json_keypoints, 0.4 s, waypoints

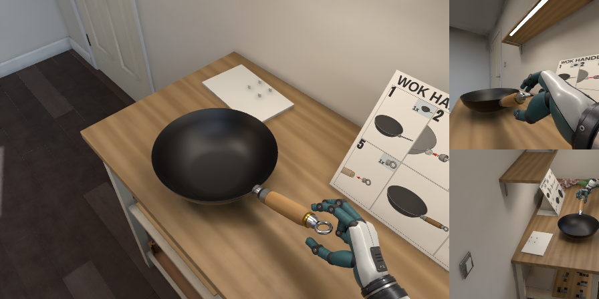R 539 -244 123, 41 81 -41, 71 0 70, 50, tips 15 14 124, 24 80 125, 7 79 125, -10 41 66, -21 39 60. Base. Camera 148 -221 732, 63 25 -74, 34 -94 -3
{"arm": {"points": [489.9, -341.3, 172.6, 514.2, -243.4, 98.8, 564.1, -243.6, 148.2], "thumb": [15.1, 14.1, 124.1], "index": [24.2, 79.6, 125.5], "middle": [6.5, 79.1, 124.9], "ring": [-9.9, 40.6, 66.2], "little": [-20.9, 39.1, 60.0]}, "base": [0.0, 0.0, 0.000]}

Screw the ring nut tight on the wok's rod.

{"arm": {"points": [486.1, -338.6, 175.3, 531.4, -256.4, 92.7, 548.5, -232.0, 156.2], "thumb": [15.2, 14.2, 124.2], "index": [24.2, 79.5, 125.5], "ring": [-9.9, 40.6, 66.3], "little": [-20.6, 39.1, 60.0]}, "base": [-0.1, 0.0, 0.000]}
